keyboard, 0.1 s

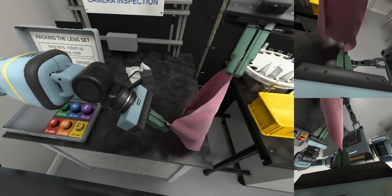R 152 127 173, -39 72 -57, 82 0 -57, 2. L 48 307 157, 77 61 -19, -21 -4 -98, 2. Base. Head 8 50. Camera 463, 0 77 64, 100 0 0

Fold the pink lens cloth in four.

R> d4 f3 s2 k1 e3 j1 x2 L> a3 r4 j3 x2
